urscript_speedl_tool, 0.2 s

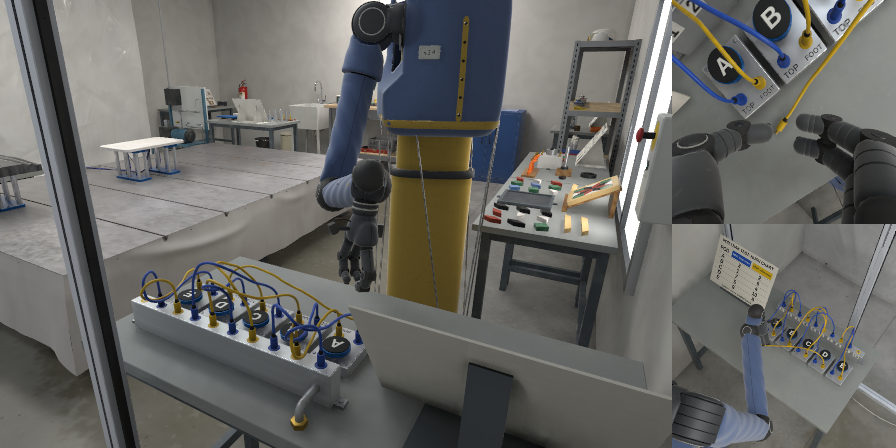R 47 488 925, -11 99 -11, -30 8 95, 24, tips 0 -24 159, 15 22 160, -15 23 160. Base. Camera 605, 0 34 94, 100 0 0

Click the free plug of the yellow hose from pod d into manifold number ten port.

speedl(in_tool([-0.042, -0.018, 0.133, -0.29, -0.04, 0.61]), a=5)
rq_move(214)
set_thumb([0.000, 0.000, 0.000])
set_index([0.000, 0.000, 0.000])
set_middle([0.000, 0.000, 0.000])
set_base([0.000, 0.000, 0.00])
